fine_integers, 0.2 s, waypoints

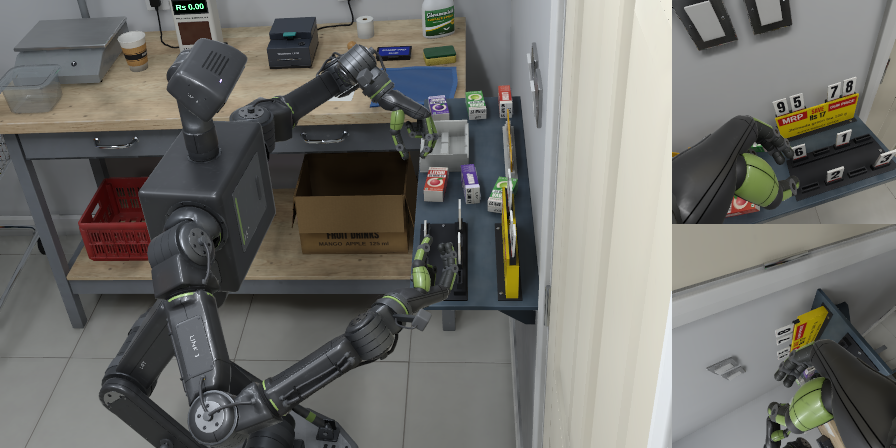R 501 -141 208, 5 84 54, 62 40 -68, 27, tips 15 26 125, 24 68 126, 7 67 126, -10 40 66, -21 39 59. L 407 193 196, 10 -41 -91, -98 -18 -2, 22, tips 15 -28 124, 24 -65 125, 6 -65 125, -10 -40 66, -22 -39 60. Base. Camera 707 -1403 1188, -24 78 -58, 97 22 -10
50085,-14123,20774,-9811,-2917,-6365,2672,1497,2586,12454,2402,6782,12563,657,6732,12563,-992,4050,6593,-2130,3853,5907,40749,19296,19613,21793,-18213,5024,2198,1524,-2837,12395,2410,-6530,12534,646,-6540,12526,-975,-4038,6603,-2168,-3863,5995,0,0,0

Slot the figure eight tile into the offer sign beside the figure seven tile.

done
